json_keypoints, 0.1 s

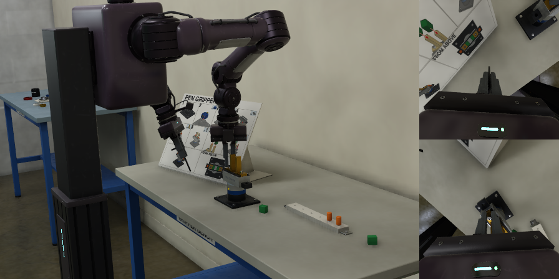R 380 18 116, 0 0 -100, 85 -52 0, 9. L 321 235 110, 25 -23 -94, -65 -76 1, 5. Base. Camera -551 -1636 621, 45 86 -22, 88 -47 -5
{"right": {"points": [380.1, 18.3, 236.0, 367.4, 26.0, 116.0, 392.1, 10.9, 115.9]}, "left": {"points": [290.1, 263.2, 222.5, 312.5, 226.1, 109.9, 328.6, 244.7, 109.6]}, "base": [0.0, 0.0, 0.000]}

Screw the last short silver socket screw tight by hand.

{"right": {"points": [380.7, 17.6, 235.3, 362.9, 30.8, 115.4, 397.8, 4.2, 115.3]}, "left": {"points": [290.0, 262.9, 222.5, 313.9, 227.5, 109.9, 327.2, 243.0, 109.7]}, "base": [-0.1, -0.1, 0.000]}
